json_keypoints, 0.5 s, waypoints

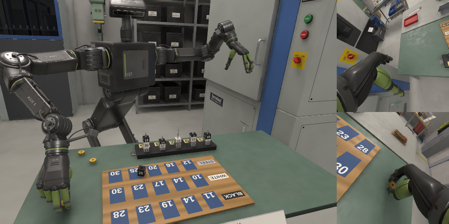R 464 -536 23, 1 0 -100, 87 -50 0, 17, tips 16 31 124, 24 61 124, 6 65 125, -10 40 61, -21 40 55. L 502 328 336, 0 0 -100, -100 0 0, 96, tips 15 12 123, 21 -106 124, 4 -106 125, -13 -107 122, -28 -104 102. Base. Camera 994 -674 480, -65 68 -34, 71 70 3
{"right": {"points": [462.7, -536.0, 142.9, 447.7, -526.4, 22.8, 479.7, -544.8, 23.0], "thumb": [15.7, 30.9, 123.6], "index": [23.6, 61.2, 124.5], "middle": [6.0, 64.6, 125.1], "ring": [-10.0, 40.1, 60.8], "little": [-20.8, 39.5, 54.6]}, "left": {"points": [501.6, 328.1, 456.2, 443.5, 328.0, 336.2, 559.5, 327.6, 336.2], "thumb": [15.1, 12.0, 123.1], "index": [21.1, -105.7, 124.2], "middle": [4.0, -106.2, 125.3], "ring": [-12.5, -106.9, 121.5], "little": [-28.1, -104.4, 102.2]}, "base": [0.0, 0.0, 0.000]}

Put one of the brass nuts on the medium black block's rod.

{"right": {"points": [449.5, -467.6, 186.5, 440.1, -464.6, 66.4, 461.3, -470.3, 66.6], "thumb": [16.2, 45.4, 119.0], "index": [22.6, 54.5, 122.6], "middle": [5.7, 54.0, 120.7], "ring": [-10.0, 41.0, 56.9], "little": [-21.1, 40.5, 51.9]}, "left": {"points": [501.2, 328.6, 456.3, 443.2, 328.3, 336.3, 559.2, 328.0, 336.3]}}
